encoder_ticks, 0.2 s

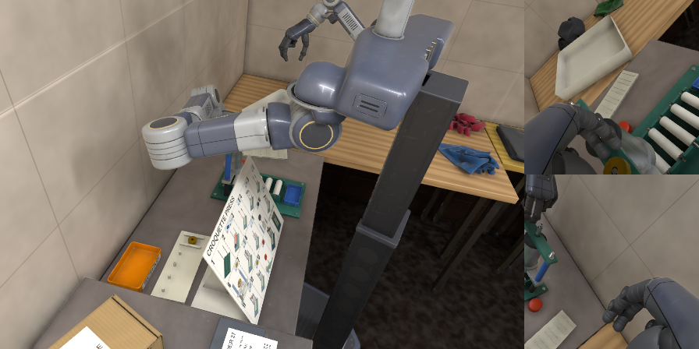R joints 82 72 -54 90 96 -97 -40, 422 -403 1238, 0 0 -100, 71 71 0, 42, tips 15 18 125, 24 76 125, 7 75 125, -10 41 66, -22 39 59. L joints 30 75 -101 90 96 -48 -34, 428 -12 1048, -2 1 -100, -4 100 1, 41, tips 15 -18 124, 24 -75 126, 6 -74 125, -10 -40 61, -22 -40 54. Torso joints 756. Base. Camera -123 825 1744, 34 -69 -63, -85 -52 10
2984,2870,1428,3070,3141,949,1597,42,15,18,125,24,76,125,7,75,125,-10,41,66,-22,39,59,2394,2905,903,3077,3139,1501,1656,41,15,-18,124,24,-75,126,6,-74,125,-10,-40,61,-22,-40,54,756,0,0,2048

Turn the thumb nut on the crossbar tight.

2984,2870,1428,3070,3141,949,1597,43,15,18,125,24,76,126,7,75,125,-10,40,65,-21,39,59,2396,2905,903,3078,3139,1500,1656,41,15,-19,125,24,-75,125,6,-74,125,-10,-40,64,-21,-40,58,756,0,0,2048
